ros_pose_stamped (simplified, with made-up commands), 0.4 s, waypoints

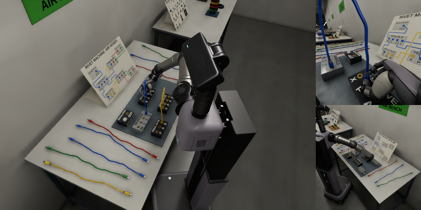R 234 -463 62, 2 74 -67, 100 1 4, 2, tips 14 29 90, 16 49 93, 6 38 52, -8 36 46. Base. Camera 309 527 1118, -10 -65 -76, -99 11 4
pose: {position: {x: 0.2345, y: -0.4629, z: 0.0623}, orientation: {x: -0.640, y: -0.654, z: -0.297, w: 0.273}}
gripper: {position: 0.0025}
thumb: {thumb_x: 0.0139, thumb_y: 0.0287, thumb_z: 0.0900}
index: {index_x: 0.0157, index_y: 0.0493, index_z: 0.0928}
middle: {middle_x: 0.0055, middle_y: 0.0382, middle_z: 0.0525}
ring: {ring_x: -0.0082, ring_y: 0.0364, ring_z: 0.0464}
base: {forward: 0.0000, left: 0.0000, turn_left: 0.000}

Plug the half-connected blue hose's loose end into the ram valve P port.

pose: {position: {x: 0.2355, y: -0.4631, z: 0.0547}, orientation: {x: -0.640, y: -0.654, z: -0.297, w: 0.273}}
gripper: {position: 0.0000}
thumb: {thumb_x: 0.0184, thumb_y: 0.0530, thumb_z: 0.0720}
index: {index_x: 0.0216, index_y: 0.0234, index_z: 0.0685}
middle: {middle_x: 0.0055, middle_y: 0.0374, middle_z: 0.0532}
ring: {ring_x: -0.0082, ring_y: 0.0360, ring_z: 0.0468}
base: {forward: 0.0000, left: -0.0001, turn_left: -0.001}
